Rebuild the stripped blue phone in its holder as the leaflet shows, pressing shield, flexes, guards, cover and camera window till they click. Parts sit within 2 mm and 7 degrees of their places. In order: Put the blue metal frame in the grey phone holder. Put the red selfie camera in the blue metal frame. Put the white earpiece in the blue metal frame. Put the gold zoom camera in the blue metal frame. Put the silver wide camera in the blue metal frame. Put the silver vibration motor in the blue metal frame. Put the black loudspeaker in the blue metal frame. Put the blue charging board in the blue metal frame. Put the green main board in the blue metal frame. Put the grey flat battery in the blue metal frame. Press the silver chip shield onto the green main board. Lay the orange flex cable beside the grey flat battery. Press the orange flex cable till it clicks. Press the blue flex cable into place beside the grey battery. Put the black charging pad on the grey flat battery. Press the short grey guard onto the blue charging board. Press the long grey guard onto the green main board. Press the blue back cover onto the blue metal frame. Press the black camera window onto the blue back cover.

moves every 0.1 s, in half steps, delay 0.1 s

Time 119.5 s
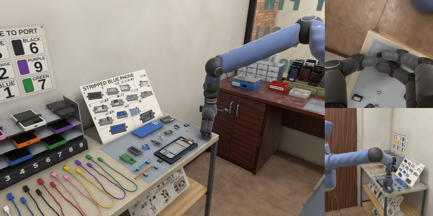C525 R558660506500600499462499408002t500485659i515515661m485505658e658531510

R486476493500506500500
R471470487502512500500
R445470476502520500500
R421474467500530500500e426488495
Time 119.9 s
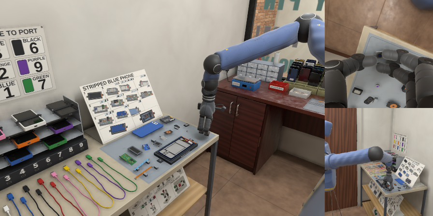C525 R551655503500600500454500411002t500485659i515515661m485505658e653529510

R405484462500536500500
R401492462500538500500
R405498462500536502500
R415500467502532502500e422514493
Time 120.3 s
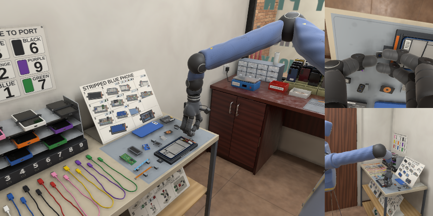C525 R531653496500600499432500427002t500485659i515515661m485505658e633529508

R439502474502524502500e438508492
R461502482500514502500
R484500489500506502500
hold
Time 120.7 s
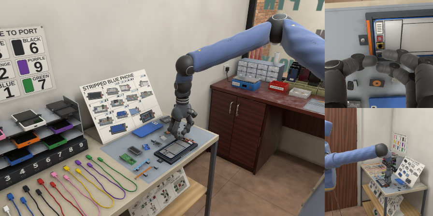C525 R522654492500600500423500436002t500485659i515515661m485505658e624530507

hold
hold
R500502498500498500500
R500506498498496500500
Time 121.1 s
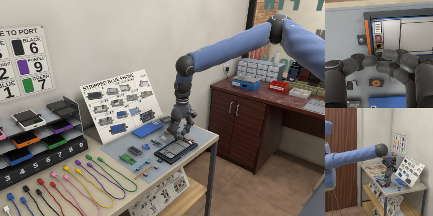C525 R522654492499600500424499435002t500485659i515515661m485505658e624531507

R500508498
R500504498
R500502498t500502499i500494496
hold
